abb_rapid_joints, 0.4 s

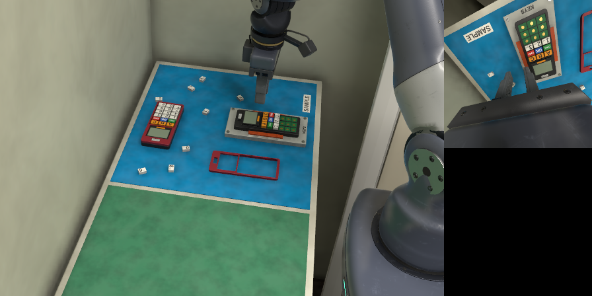R joints 51 44 89 0 47 -47, 349 -357 50, 0 0 -100, 8 100 0, 27. Torso joints 536. Base. Camera 318 643 772, 8 -74 -66, -99 -15 5
MoveAbsJ [51.0,43.9,88.5,0.0,47.4,-46.5], vmax, fine, tool0;
g_MoveTo 26.8;
Set_torso [536.4];
Set_base [0.0,0.0,0.0];

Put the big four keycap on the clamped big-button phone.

MoveAbsJ [47.4,56.7,64.1,-0.2,58.8,-33.1], vmax, fine, tool0;
Set_base [0.0,0.1,0.0];
